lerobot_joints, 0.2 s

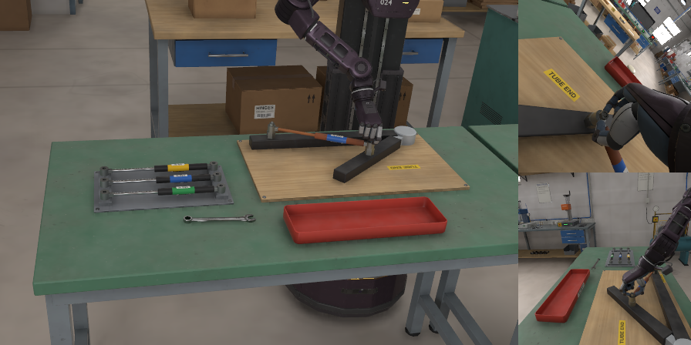R joints 75 42 -112 95 -148 41 -106, 530 -142 66, -1 0 -100, 97 22 -1, 8, tips 15 24 91, 15 52 91, 5 37 54, -8 33 49, -18 33 45. Torso joints 809. Base. Camera 2115 -643 843, -87 11 -48, 9 99 6
{"j1.pos": 74.6, "j2.pos": 42.4, "j3.pos": -111.9, "j4.pos": 95.5, "j5.pos": -147.9, "j6.pos": 40.9, "j7.pos": -105.7, "grip.pos": 10, "thumb_x.pos": 15.0, "thumb_y.pos": 23.8, "thumb_z.pos": 90.7, "index_x.pos": 15.0, "index_y.pos": 52.5, "index_z.pos": 91.5, "middle_x.pos": 5.0, "middle_y.pos": 37.0, "middle_z.pos": 54.1, "ring_x.pos": -8.3, "ring_y.pos": 33.4, "ring_z.pos": 49.4, "little_x.pos": -18.3, "little_y.pos": 33.1, "little_z.pos": 44.6, "t1.pos": 809.2, "forward.pos": 0.0, "left.pos": 0.0, "turn_left.pos": 0.0}

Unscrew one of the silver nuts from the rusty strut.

{"j1.pos": 69.4, "j2.pos": 36.6, "j3.pos": -104.7, "j4.pos": 96.3, "j5.pos": -151.2, "j6.pos": 68.6, "j7.pos": -78.6, "grip.pos": 17, "thumb_x.pos": 14.0, "thumb_y.pos": 21.8, "thumb_z.pos": 90.7, "index_x.pos": 14.2, "index_y.pos": 58.5, "index_z.pos": 91.4, "middle_x.pos": 5.0, "middle_y.pos": 36.9, "middle_z.pos": 58.7, "ring_x.pos": -8.3, "ring_y.pos": 33.4, "ring_z.pos": 52.3, "little_x.pos": -17.3, "little_y.pos": 32.1, "little_z.pos": 46.5, "t1.pos": 809.4, "forward.pos": 0.1, "left.pos": -0.1, "turn_left.pos": 0.0}
